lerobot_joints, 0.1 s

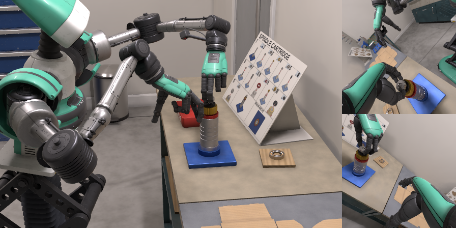R joints 90 56 -52 129 -106 96 -126, 436 -142 238, 0 0 -100, 98 20 0, 96, tips 15 -12 123, 24 105 124, 6 106 125, -10 40 66, -21 39 59. L joints 108 43 -86 86 124 -77 -50, 510 89 207, 1 0 -100, 6 100 0, 25, tips 15 -28 124, 23 -67 125, 6 -68 125, -10 -40 64, -21 -39 58. Torso joints 231. Camera 600 -1528 875, -12 91 -41, 99 12 -2
{"right_j1.pos": 89.5, "right_j2.pos": 56.2, "right_j3.pos": -52.5, "right_j4.pos": 128.6, "right_j5.pos": -106.4, "right_j6.pos": 96.4, "right_j7.pos": -126.4, "right_grip.pos": 100, "right_thumb_x.pos": 15.0, "right_thumb_y.pos": -12.3, "right_thumb_z.pos": 123.0, "right_index_x.pos": 23.7, "right_index_y.pos": 105.4, "right_index_z.pos": 124.3, "right_middle_x.pos": 6.1, "right_middle_y.pos": 106.3, "right_middle_z.pos": 125.3, "right_ring_x.pos": -10.2, "right_ring_y.pos": 39.8, "right_ring_z.pos": 66.2, "right_little_x.pos": -21.5, "right_little_y.pos": 38.7, "right_little_z.pos": 59.4, "left_j1.pos": 108.2, "left_j2.pos": 42.5, "left_j3.pos": -85.6, "left_j4.pos": 86.2, "left_j5.pos": 124.3, "left_j6.pos": -76.6, "left_j7.pos": -49.6, "left_grip.pos": 26, "left_thumb_x.pos": 15.4, "left_thumb_y.pos": -27.6, "left_thumb_z.pos": 123.6, "left_index_x.pos": 23.4, "left_index_y.pos": -67.2, "left_index_z.pos": 125.0, "left_middle_x.pos": 5.9, "left_middle_y.pos": -67.8, "left_middle_z.pos": 124.9, "left_ring_x.pos": -9.6, "left_ring_y.pos": -40.3, "left_ring_z.pos": 63.7, "left_little_x.pos": -21.4, "left_little_y.pos": -39.3, "left_little_z.pos": 57.7, "t1.pos": 231.4}

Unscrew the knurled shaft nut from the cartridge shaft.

{"right_j1.pos": 89.6, "right_j2.pos": 56.1, "right_j3.pos": -52.5, "right_j4.pos": 128.7, "right_j5.pos": -106.4, "right_j6.pos": 96.4, "right_j7.pos": -126.4, "right_grip.pos": 100, "right_thumb_x.pos": 14.9, "right_thumb_y.pos": -12.0, "right_thumb_z.pos": 123.1, "right_index_x.pos": 23.8, "right_index_y.pos": 105.4, "right_index_z.pos": 124.3, "right_middle_x.pos": 5.4, "right_middle_y.pos": 106.3, "right_middle_z.pos": 125.3, "right_ring_x.pos": -10.2, "right_ring_y.pos": 40.0, "right_ring_z.pos": 65.8, "right_little_x.pos": -21.0, "right_little_y.pos": 38.7, "right_little_z.pos": 59.8, "left_j1.pos": 108.8, "left_j2.pos": 44.1, "left_j3.pos": -86.1, "left_j4.pos": 88.8, "left_j5.pos": 122.5, "left_j6.pos": -73.8, "left_j7.pos": -44.2, "left_grip.pos": 10, "left_thumb_x.pos": 17.2, "left_thumb_y.pos": -44.4, "left_thumb_z.pos": 119.1, "left_index_x.pos": 22.5, "left_index_y.pos": -57.2, "left_index_z.pos": 123.0, "left_middle_x.pos": 5.9, "left_middle_y.pos": -57.8, "left_middle_z.pos": 121.9, "left_ring_x.pos": -9.7, "left_ring_y.pos": -40.3, "left_ring_z.pos": 60.7, "left_little_x.pos": -20.4, "left_little_y.pos": -40.3, "left_little_z.pos": 54.7, "t1.pos": 231.5}
